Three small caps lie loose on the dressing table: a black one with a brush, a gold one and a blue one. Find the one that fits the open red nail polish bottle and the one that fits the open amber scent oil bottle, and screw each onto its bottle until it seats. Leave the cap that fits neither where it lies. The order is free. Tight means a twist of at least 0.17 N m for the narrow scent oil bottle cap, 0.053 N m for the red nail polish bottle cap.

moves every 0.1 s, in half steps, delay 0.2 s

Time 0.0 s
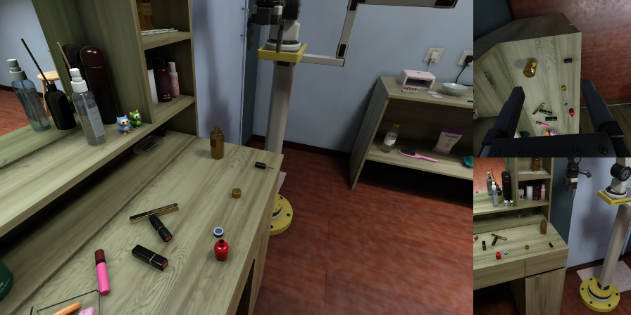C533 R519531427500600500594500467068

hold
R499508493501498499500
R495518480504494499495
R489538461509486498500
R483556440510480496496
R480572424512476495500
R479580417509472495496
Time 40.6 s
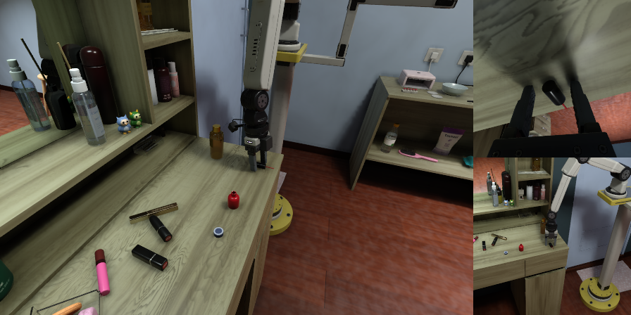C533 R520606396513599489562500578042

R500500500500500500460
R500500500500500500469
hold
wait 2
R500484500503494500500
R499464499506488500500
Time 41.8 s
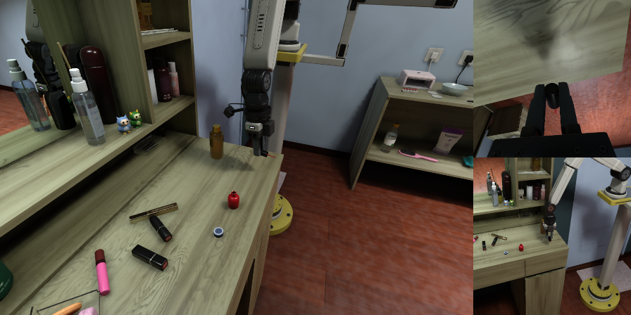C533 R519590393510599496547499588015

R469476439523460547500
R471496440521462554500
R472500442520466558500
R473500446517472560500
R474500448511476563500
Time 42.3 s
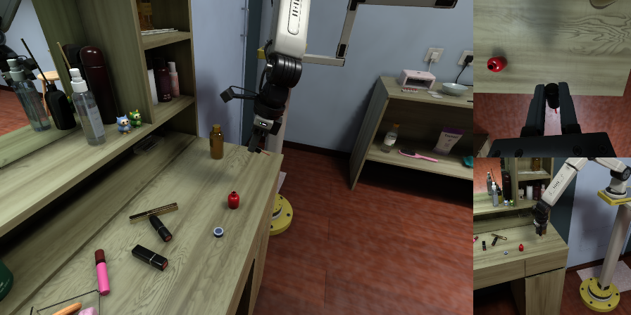C533 R512579378469595511514493599015

R476498449505478563500
R477498451501480561500
R477500453495482561500
R477500453493484561500
R480502456487486560500
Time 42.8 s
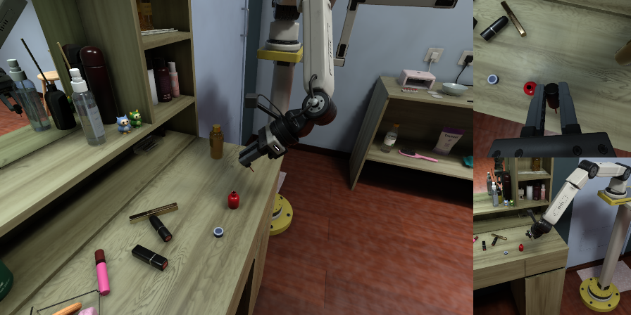C533 R505579365423563506500490600015

R482508462484486557500
R489512475486488545500
R495514488491492529500
R499510496496494514500
hold
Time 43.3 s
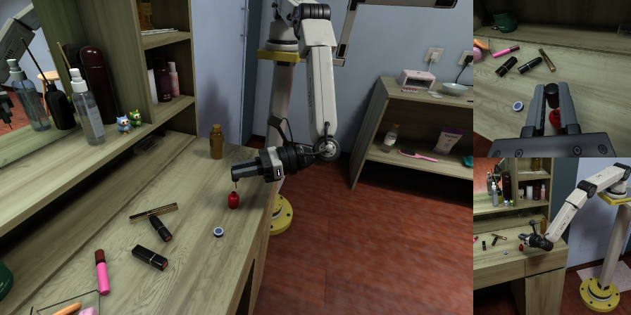C533 R501581356403521491491499600015

hold
hold
R500512500500500503500
R497524500500500506500
R497538503
R499542501
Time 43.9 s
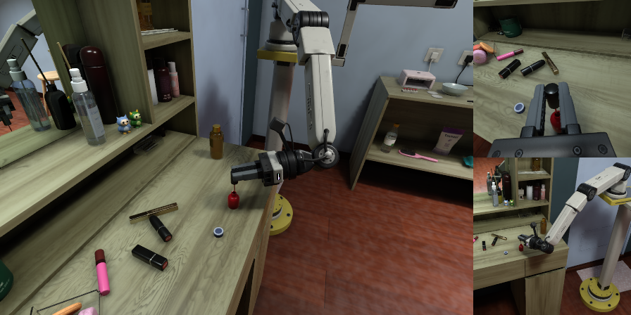C533 R501582355402517489489500599015

R500536500
R500524500
R500516500
R500520503
hold
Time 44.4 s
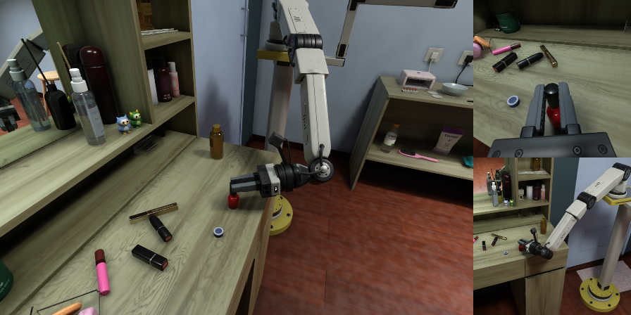C533 R501590355402514489489500599015

hold
R500512503
R500502503
hold
R499500501
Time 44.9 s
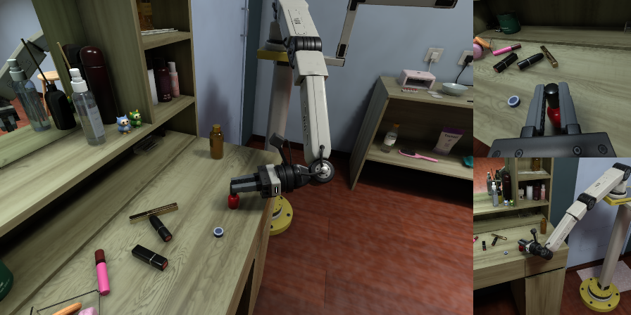C533 R501590355401513490489500599015

hold
hold
hold
R503498500498500504500
R504496502498500507500
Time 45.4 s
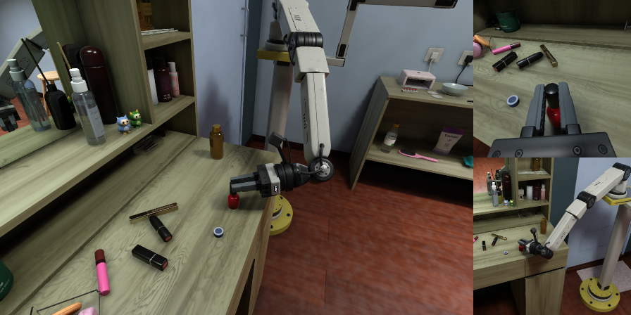C533 R500590355402515489489500599015

R503498500498500507500
R500504500
R500508500
R500510500
R500510500
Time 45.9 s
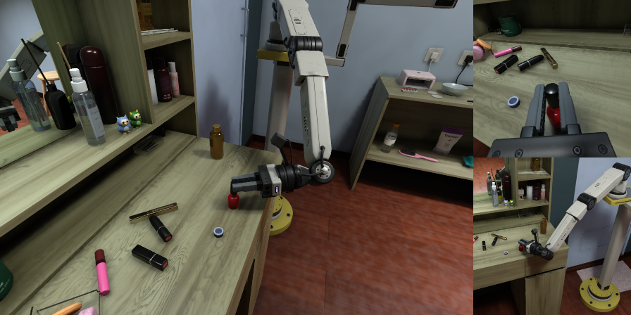C533 R501589355401511489489500599015

R500508500
hold
hold
R500506500501500499513
hold
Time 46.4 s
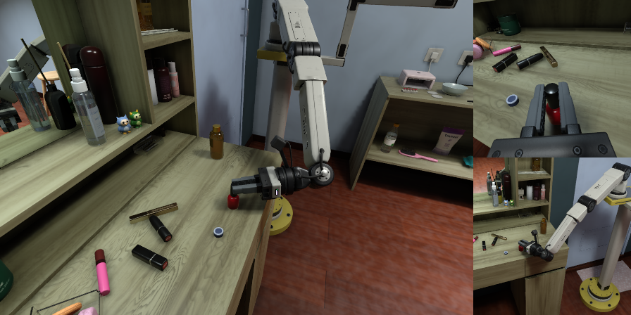C533 R501591355401511489489500599015

hold
hold
hold
R499498499500498494500
R500496500501498486500
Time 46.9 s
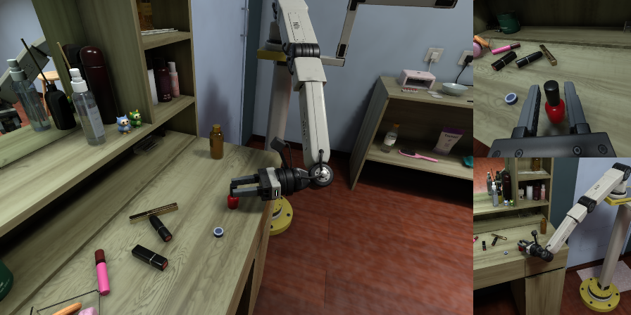C533 R501592356401511489489500599028

R500498500501496472500
R500502500505494458500
R500504500507492448500
R501506501510492442500
R501506501510492440500
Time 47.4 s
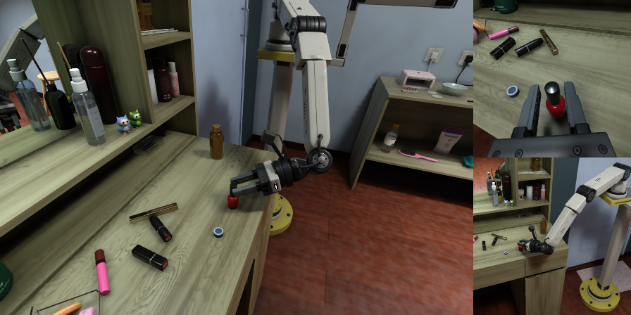C533 R501592355407534486485500599028

R503504500510492440500
R503504500512492441500
R503506500513492443500
R501504499513490445500
R501504499513490448500
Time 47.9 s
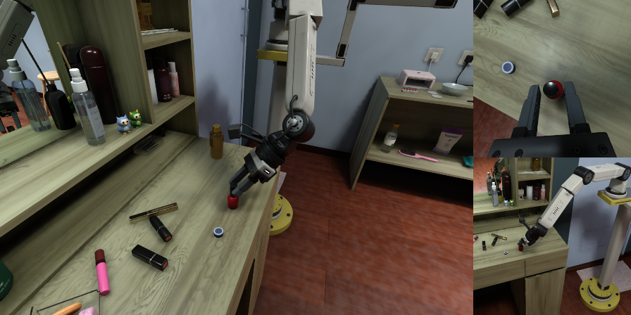C533 R502593356438577486478500598028

R501504499513486451500
R503504500514478455500
R501502501515466460500
R503502500514450468500
R503504500514438477500
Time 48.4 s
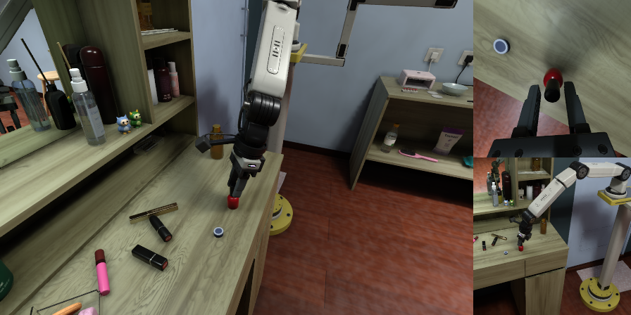C533 R502594355475596491467500594028

R501506501512426484500
R501504501511422488500
R500502500509436492500
R500502500507456496500
R500500500503478497500
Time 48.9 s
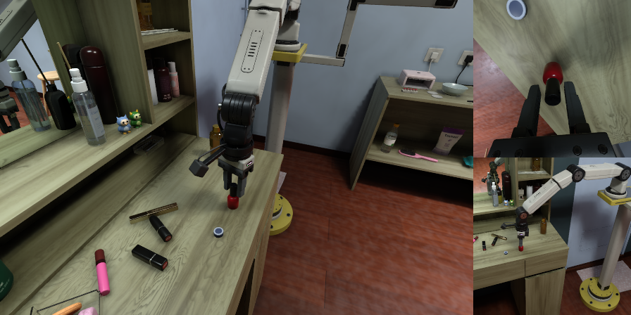C533 R502595355499600497418501558028

hold
R500500500500500500500
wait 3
R497500500500500500472
hold
R497500500
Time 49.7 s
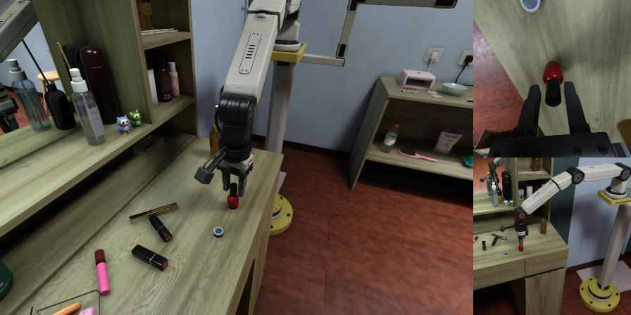C533 R502595355501600500411501546028

hold
hold
R500502500500520500500
R500506500500552500500
R501508501500578500500
R501508501500592500500
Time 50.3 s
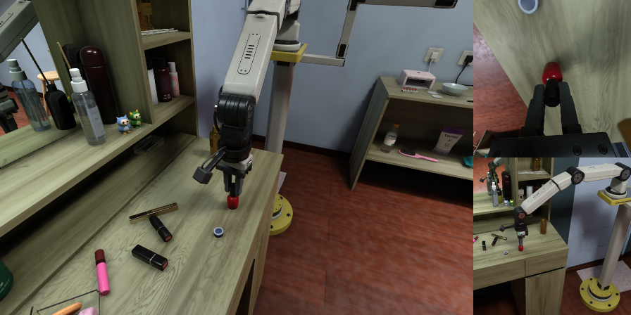C533 R502595355501600500413501550016

R501508501500600500500
R501508501500602500500
R501508501500602500500
R501508501500602500500
R501508501501602499500
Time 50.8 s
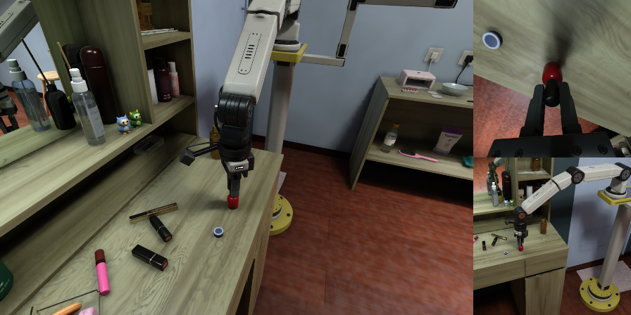C533 R502595355500600499476501597016

R501508501501602499500
R501508501500604500500
R501508501500604500500
R501508501500602500500
R501508501500602500500
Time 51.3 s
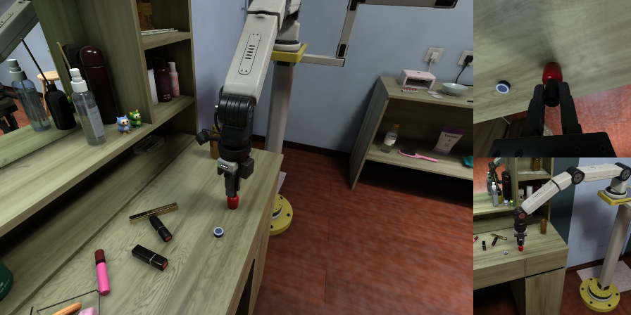C533 R502595355500600499554501584016

R501508501500602500500
R501508501500602500500
R500508500500602500500
R500508500500604500500
R501508501500604500500
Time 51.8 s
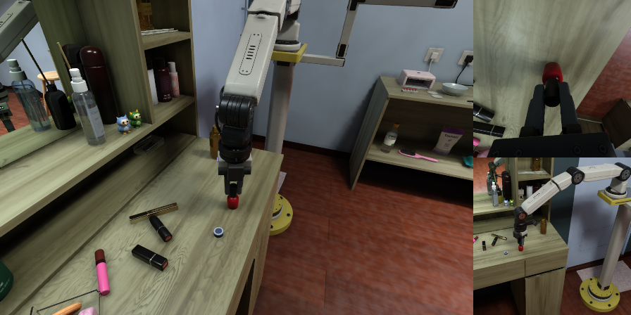C533 R502595355499600500600501509016

R501508501500602500500
R501508501500602500500
R500508500500602500500
R501508501500602500500
R501508501500602500500
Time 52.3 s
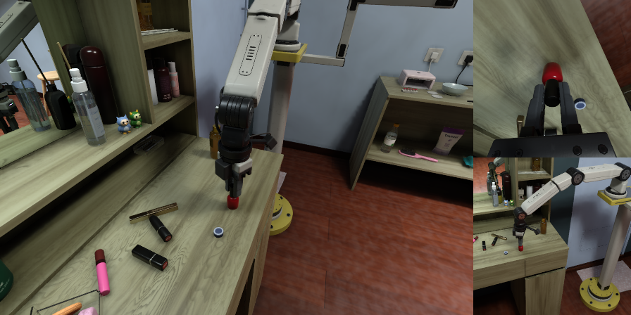C533 R502595355499600501561501421016

R501508501499604501500
R500508503500604500500
R500508503500602500500
R501508501500602500500
R501508501500602500500
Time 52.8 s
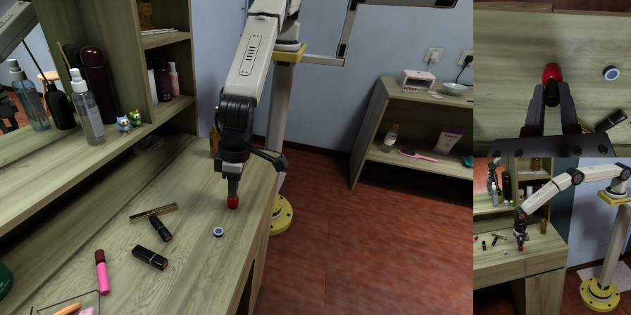C533 R502595355500600501474501403016

R501506501500596500500
R500504500500582500500
R500504500500558500511
R500502500500530500500
hold
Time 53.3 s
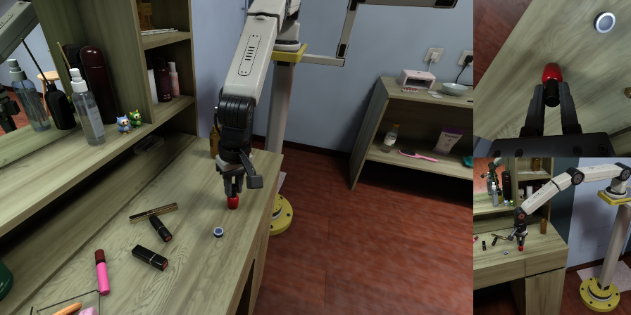C533 R502596355500600500411500455016

R500500500
R500500500500488500500
R500498500500454500500
R500498500500424500500
R500498500500410500500
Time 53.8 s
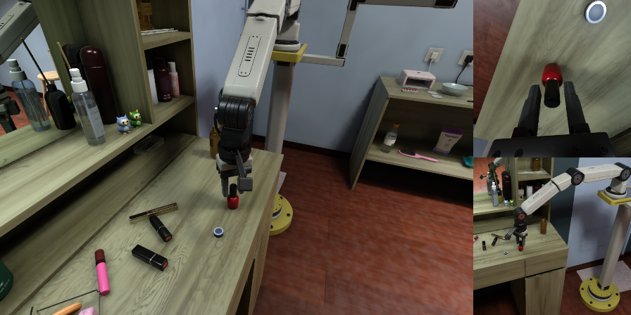C533 R502596355500600500406500466027

R500500500500404500500
R500500500500402500500
R500500500500410500500
R500500500500428500500
R500500500500450500473
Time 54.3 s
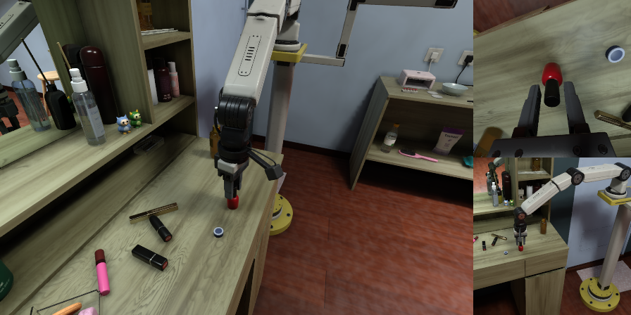C533 R502596355500600500459500409027

R500500500500476500500
hold
R500500500500500500500
R500502500500504500500
R501506501500518500500
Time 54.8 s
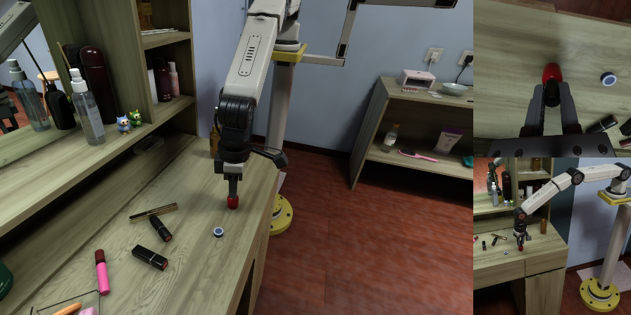C533 R502596355500600500496500400016

R501510501500538500500
R501514504500562500500
R501516504500582500500
R501518504500592500500
R501518504501592499500
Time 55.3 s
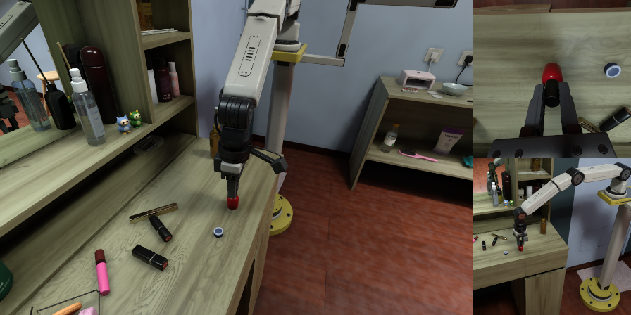C533 R502596355500600500471500404016

R501518504501592499500
R501516504500588500500
R503516506500576500500
R503518506501554499500
R503518506501528499500
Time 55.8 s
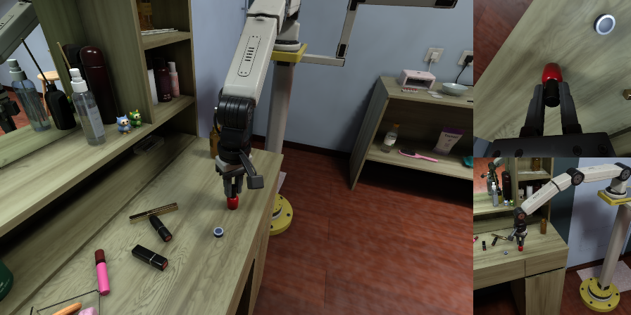C533 R502596355500600500411500454016

hold
hold
R503508503501502499500
R501502501501502499516
R500502500
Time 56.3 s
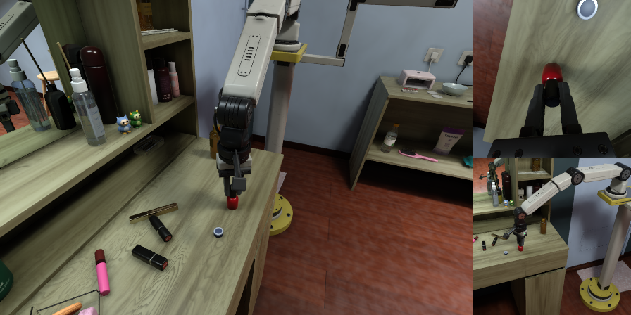C533 R502596355500600499403500477016

hold
hold
R500498500
R500498500494500500500
R500498500487498498500
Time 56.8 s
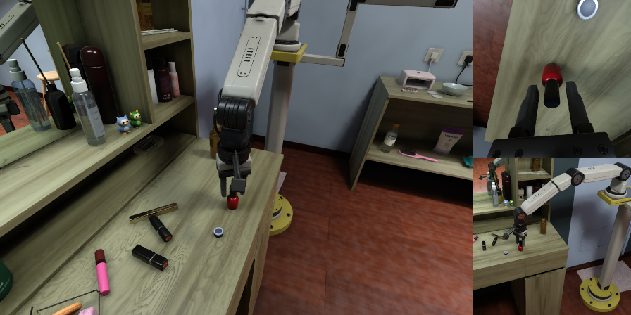C533 R502596355501600500403501477032

R500494500475498493500
R501492499465496491500
R499490499459496491500
R501492499462498491500
R500492500465500491500
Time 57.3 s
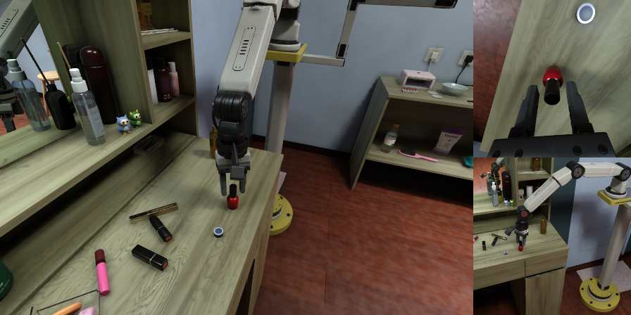C533 R502595355505599484403501476032

R500494500469500493500
R499494499473500494500
R500496500479500495500
R500496500479502495500
R500498500479502495500
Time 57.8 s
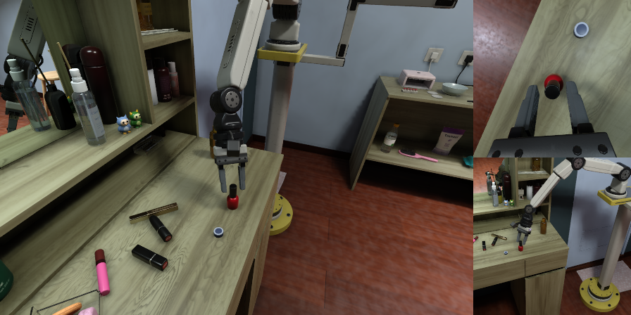C533 R502593355511590458403500475032

R500498500479502495500
R500498497479504495500
R500498497478506496500
R501498499475506496500
R500498500473506494500
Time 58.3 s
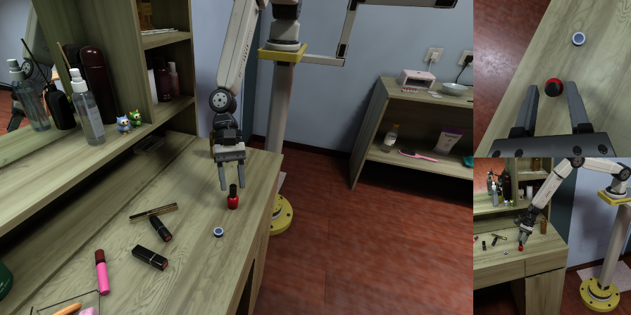C533 R502592355515579440403501477032

R500498500468510494500
R499496499462512494500
R496496498462512497500
R497498500470510497500
R500498500482506498468
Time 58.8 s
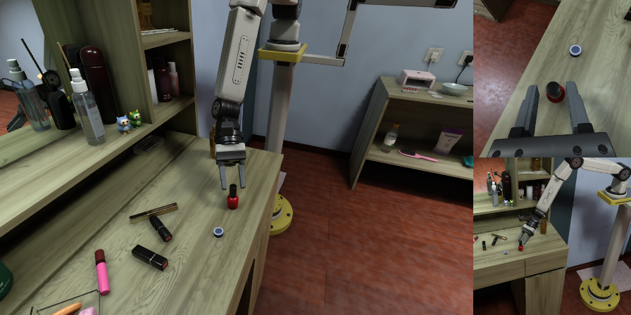C533 R502592355513559420401501485032

hold
hold
hold
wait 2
R500492497500502500500
R499484490
